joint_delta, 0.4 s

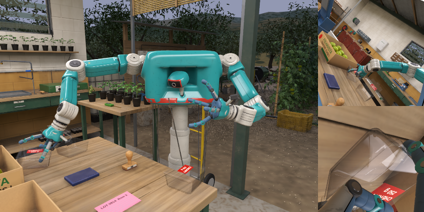R joints 46 80 -77 85 52 -60 104, 444 -638 55, 19 -50 -84, 32 -78 54, 61, tips 0 22 90, 58 0 126, 0 96 108, -61 0 126. L joints 41 22 -33 76 -36 44 -94, 537 1 289, 16 -95 26, -5 26 97, 126, tips 0 85 115, 85 0 115, 0 -85 115, -85 0 116. Torso joints 580. Camera 1351 -146 451, -98 1 -21, 1 100 0

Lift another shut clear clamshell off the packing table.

R551577522610542421493500t500500500i479500501m500500500r521500502 L499499500498500502498500t500499502i500500500m500500500r500500500 T501
